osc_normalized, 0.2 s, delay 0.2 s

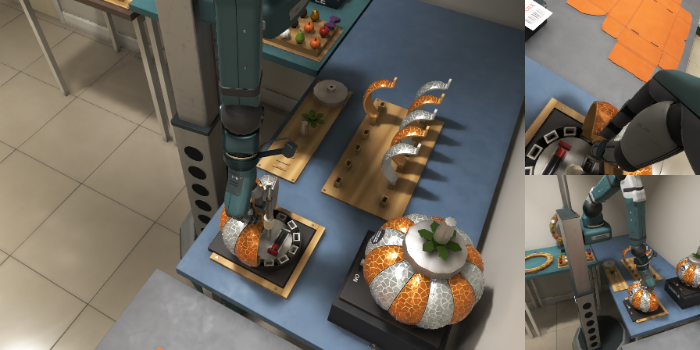R 215 -397 181, 25 29 -92, -16 -93 -33, 0, tips 16 36 125, 16 53 125, 6 45 62. Base. Camera 419 -863 978, -23 56 -79, 92 38 0

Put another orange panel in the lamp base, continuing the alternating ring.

[-0.002, -0.004, 0.037, 0.007, -0.001, 0.008, 0.85, -0.002, -0.030, 0.001, -0.007, 0.036, 0.001, 0.000, -0.003, 0.016, 0.000, 0.000, 0.000]
